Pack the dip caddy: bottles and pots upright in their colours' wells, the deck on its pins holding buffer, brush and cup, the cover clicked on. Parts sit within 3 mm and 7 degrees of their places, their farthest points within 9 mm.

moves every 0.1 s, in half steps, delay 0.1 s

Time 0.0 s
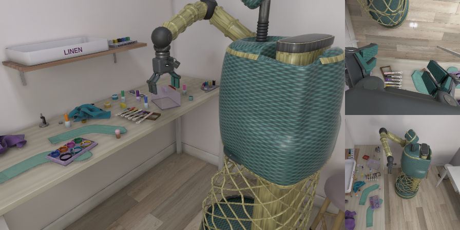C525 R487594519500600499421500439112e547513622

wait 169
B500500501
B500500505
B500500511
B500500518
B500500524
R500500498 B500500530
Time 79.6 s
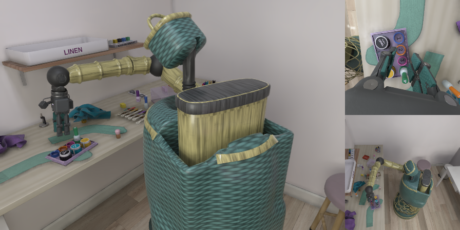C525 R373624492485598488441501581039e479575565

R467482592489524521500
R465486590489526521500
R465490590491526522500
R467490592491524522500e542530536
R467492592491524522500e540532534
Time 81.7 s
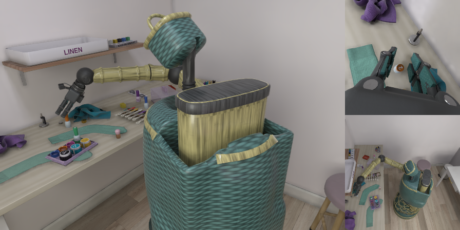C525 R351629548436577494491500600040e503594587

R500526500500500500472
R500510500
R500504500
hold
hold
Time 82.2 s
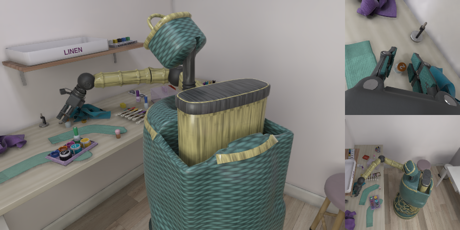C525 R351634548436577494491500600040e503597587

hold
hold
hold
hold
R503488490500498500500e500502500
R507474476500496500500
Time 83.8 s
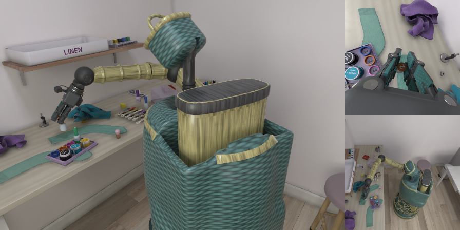C525 R363620508440576476463500593017e500590584

R527508412498480498500
R524518421500482498500e473514489
R517522443500488500500
R510520467500494500500
R505510486
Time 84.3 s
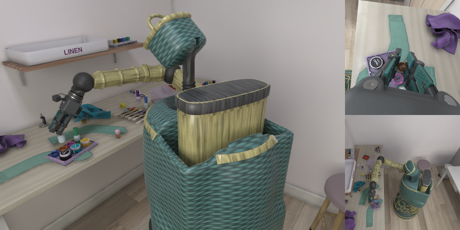C525 R370622486445577467448500585017e494591582

R500504496498498500500
hold
R500500500500500500500
R500502498
R498514498
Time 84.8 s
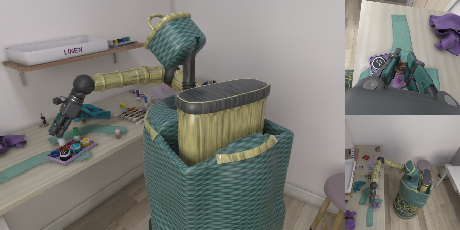C525 R371624484446576465447501585017e494592581

R496526500
R496526500
R500520500
R502518500
R500516500
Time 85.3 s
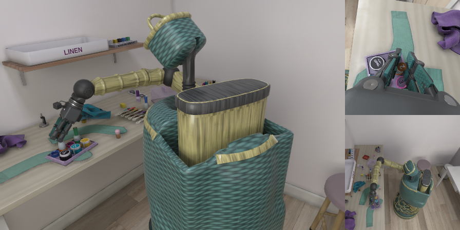C525 R371630484446576465447500585017e493595582

R500510498
hold
R500500500
hold
R500500500500500500510
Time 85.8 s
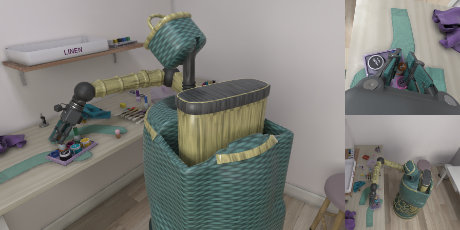C525 R370632484446577465447501585017e493596582

R500498500500500500506
hold
R500500500
hold
hold
R500478498
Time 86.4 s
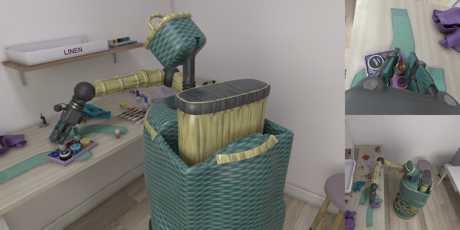C525 R370632484446577465447501585023e493596582

R502456500
R504442502
R507440510502500498517
R517456527504498496500
R532474544504494494500e533500518
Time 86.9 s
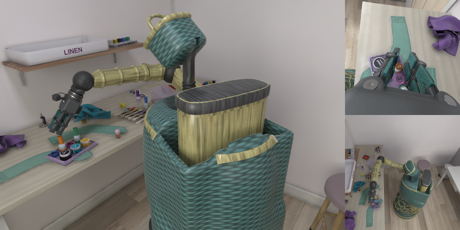C525 R373618487447578466446500584039e496588582

R546484566506492492500e548510528
R554490581507490490500
R561490585507490488500
R561492585507490488500
R561494587509488487500
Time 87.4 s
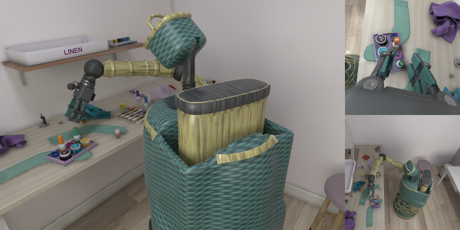C525 R386615506456584467440500580040e508590588

R561496587511488485500
R561496587511490487500e557504519
R561498587509490487500e557504517
R561500589509490487500e559498515
R559498587511490487500e553496511
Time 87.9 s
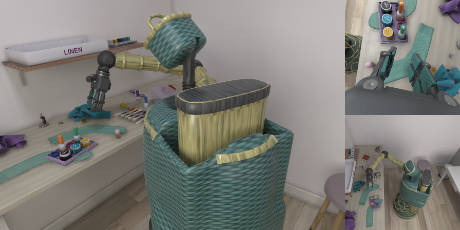C525 R404614532470591471431501573040e529591595

R559500587511490487500
R561502587511490489500
R561502589511490489500
R561504587511490489500
R559506587513490487500e548502505
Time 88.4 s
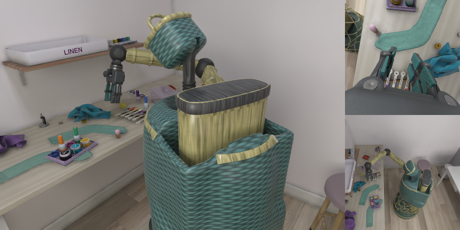C525 R421615556481596478425500566040e544590597

R561506589513490489500
R559508589511490489500
R561508587513490489500
R559510587513490489500
R559510587513490489500
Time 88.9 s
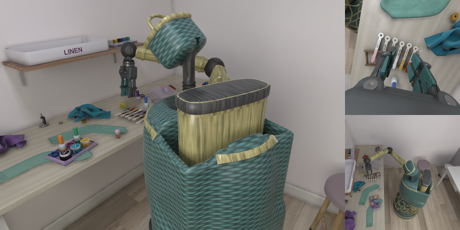C525 R436616578491599487419500559040e555590598

R559512587514490491500e552476493
R559512585514490491500e552474491
R552512575512490493500
R541518564510492493500e532490494
R528524543508496496500e526476491
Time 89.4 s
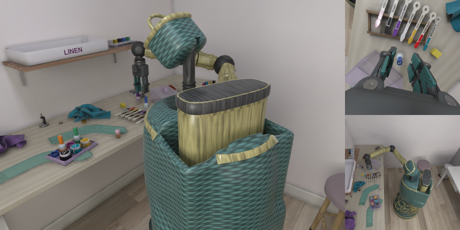C525 R451620600499600497414500551040e568587597

R513524519506498498500e518482493
R504514506e508494498
Re502500500
R500500500
hold
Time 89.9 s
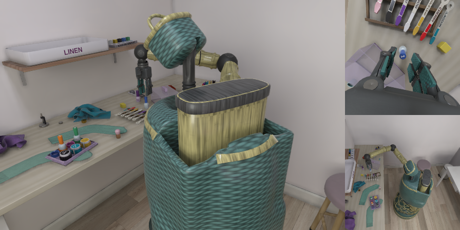C525 R454624604500600500413500550040e572584595

R498502500
R498514500
R498530498
R500542498
R500546500
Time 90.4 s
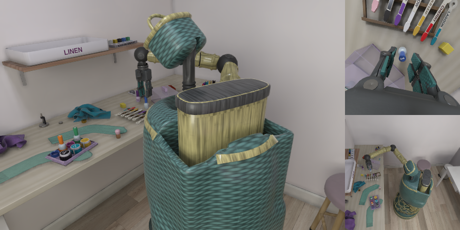C525 R454629604500600500413500550040e572586596

R500536500
R500522498500500500470
R500510498
R500504500
hold
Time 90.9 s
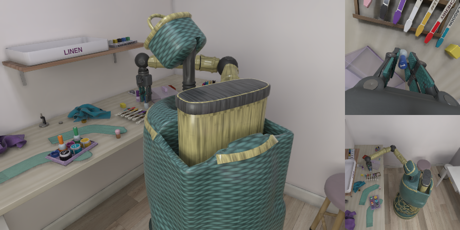C525 R454636604500600500413500550015e573589597

hold
hold
R498500498500500500495
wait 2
R500500500
R500498498
R496486492
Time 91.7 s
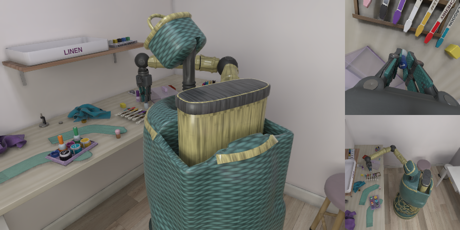C525 R454636604500600500413500550014e573589597

R489468483e486488499
R476452463e474478497
R463446446e462470496
R450452429e450468495
R444462417e442470495
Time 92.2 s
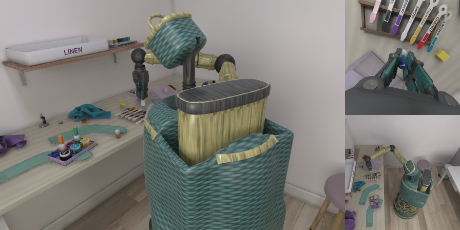C525 R449627597500600500413500550014e568585596

R441472413
R441476411500498500500
R441478411
R441478413
R441480413e429480486
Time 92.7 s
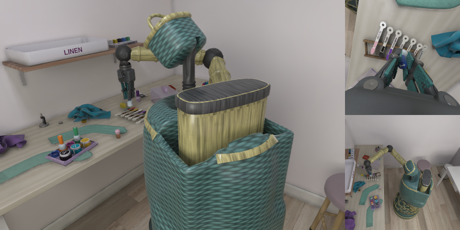C525 R433619573501600500413500549014e550576593

R439484411
R439486411
R441484411
R441484411
R441486411498498500500
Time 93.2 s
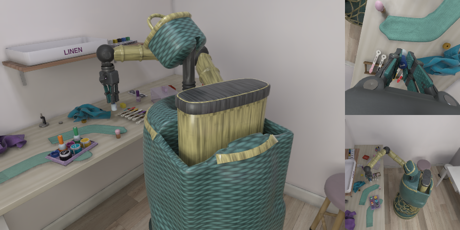C525 R416614549501600500413501549014e529569588

R439488411e420486466
R439488411500498502500e420486462
R441490411e422484458
R441490411
R441492409
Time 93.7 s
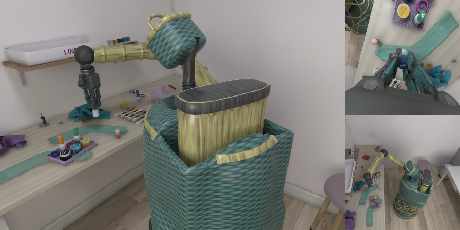C525 R400611524501600500412501548014e507563577

R441494411
R441494411
R441496411
R439500411500498500500
R439502411
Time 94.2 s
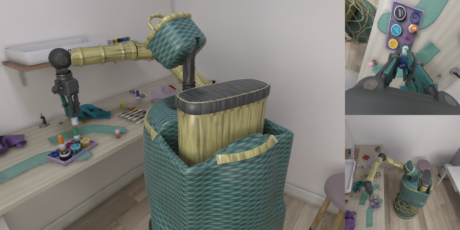C525 R383609499501600500412501548014e486559561

R443506415
R450510423
R463516444
R478518467
R491512486
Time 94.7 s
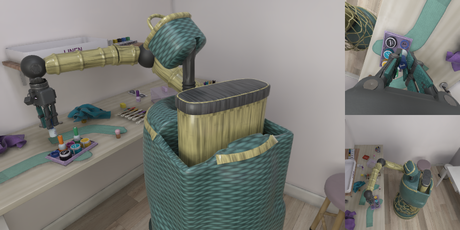C525 R369611477501600500412501547014e468559544

hold
hold
hold
hold
R500518502500498500500
R500538502
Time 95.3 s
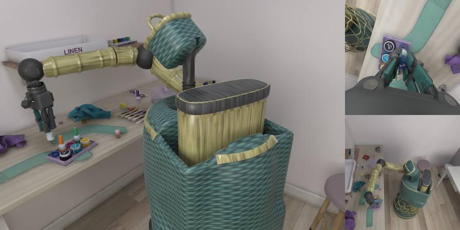C525 R368613476501600500412501547014e467560543

R498558502
R500566500
R500556500
R500540500
R502526498
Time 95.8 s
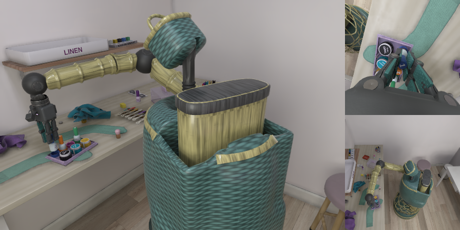C525 R368628476501600500411501546014e465567546

R502518500
R500516502
R500516500
R500508500
hold
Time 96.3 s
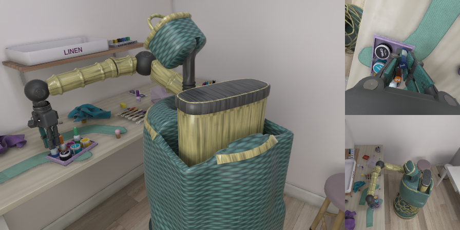C525 R368633476501600500411501546014e464569547

hold
R500502500500500500510
R500500498500500500508
hold
R500498500
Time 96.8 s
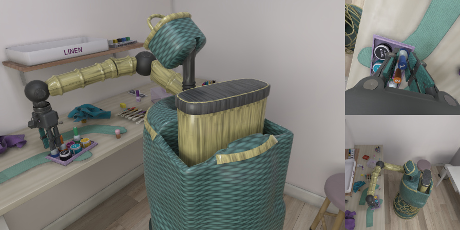C525 R368633476501600500411501546023e464569547

hold
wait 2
R502476500
R504454504500500500517
R513442515
R524446529
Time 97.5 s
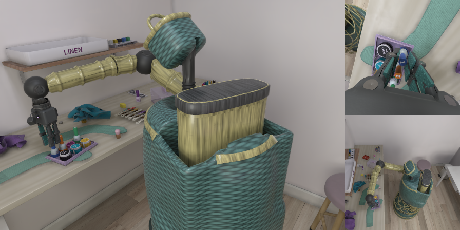C525 R368628476501600500411501546023e465566547

R543458552
R558474571
R564486581
R566490583
R568490583
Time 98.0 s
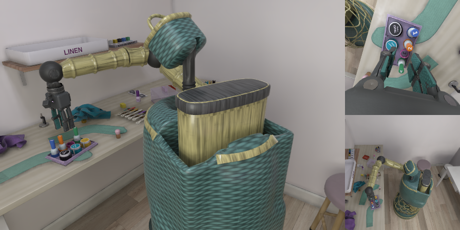C525 R380619492500600500411500546039e480562559

R569490585500502500500
R569492585
R569492585
R569494585e581514550
R567494585
